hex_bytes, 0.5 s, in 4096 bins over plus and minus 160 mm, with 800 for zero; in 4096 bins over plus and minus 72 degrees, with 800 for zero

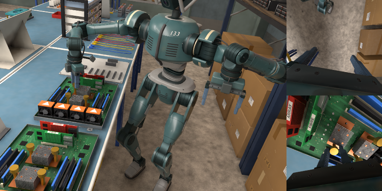R -271 605 1085, -1 100 0, 59 0 -81, 32. L 345 461 773, 0 100 0, 94 0 -34, 110. Base. Camera 679, 6 50 86, 99 -12 0

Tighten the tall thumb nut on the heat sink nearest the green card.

7FE7F880280480C402FFF800800800800800800000800800800
